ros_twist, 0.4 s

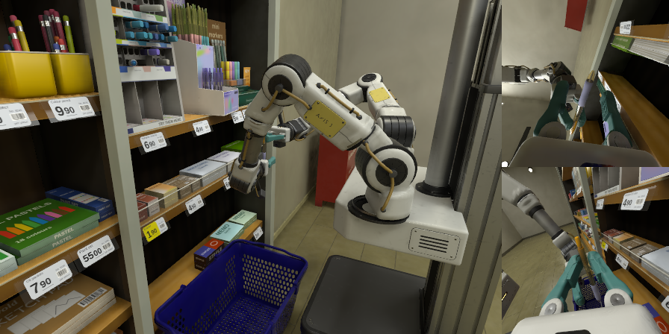R 436 -43 714, 25 97 0, 97 -25 0, 8. L 437 -27 642, 14 -99 1, 99 14 1, 48. Camera 36 856 942, 43 -85 -32, -89 -45 0

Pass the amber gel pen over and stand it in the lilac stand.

right_twist: {linear: {x: 0.064, y: -0.049, z: 0.150}, angular: {x: 0.00, y: 0.01, z: -0.27}}
right_gripper: {position: 0.000}
left_twist: {linear: {x: -0.015, y: 0.108, z: -0.002}, angular: {x: 0.00, y: 0.00, z: 0.00}}
left_gripper: {position: 0.072}
